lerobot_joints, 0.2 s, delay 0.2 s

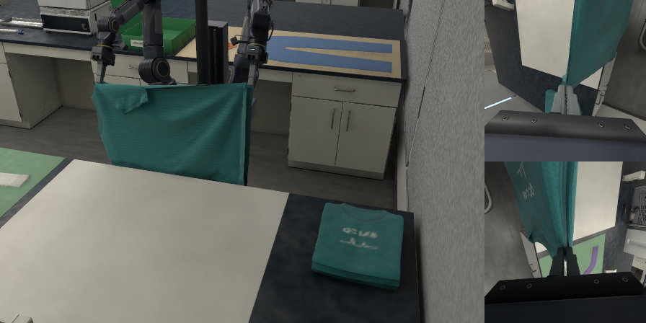R joints 20 -27 8 125 -8 44 -105, 343 -307 372, 57 0 -82, 82 1 57, 4. L joints 26 -28 13 113 -3 55 -108, 347 316 435, 57 0 -82, -82 0 -57, 2. Torso joints 572. Base. Camera 1945 711 1128, -82 -22 -53, -26 97 0
{"right_j1.pos": 20.3, "right_j2.pos": -27.0, "right_j3.pos": 8.3, "right_j4.pos": 124.7, "right_j5.pos": -7.8, "right_j6.pos": 44.1, "right_j7.pos": -104.6, "right_grip.pos": 4, "left_j1.pos": 25.8, "left_j2.pos": -27.9, "left_j3.pos": 13.0, "left_j4.pos": 113.4, "left_j5.pos": -3.4, "left_j6.pos": 55.5, "left_j7.pos": -107.8, "left_grip.pos": 2, "t1.pos": 572.0, "forward.pos": 0.0, "left.pos": 0.0, "turn_left.pos": 0.0}

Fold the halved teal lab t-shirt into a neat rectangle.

{"right_j1.pos": 21.3, "right_j2.pos": -21.6, "right_j3.pos": 8.5, "right_j4.pos": 127.0, "right_j5.pos": -9.2, "right_j6.pos": 36.0, "right_j7.pos": -103.6, "right_grip.pos": 0, "left_j1.pos": 28.3, "left_j2.pos": -23.3, "left_j3.pos": 15.0, "left_j4.pos": 116.8, "left_j5.pos": -3.8, "left_j6.pos": 46.6, "left_j7.pos": -107.2, "left_grip.pos": 2, "t1.pos": 572.4, "forward.pos": -0.2, "left.pos": -0.1, "turn_left.pos": 0.0}
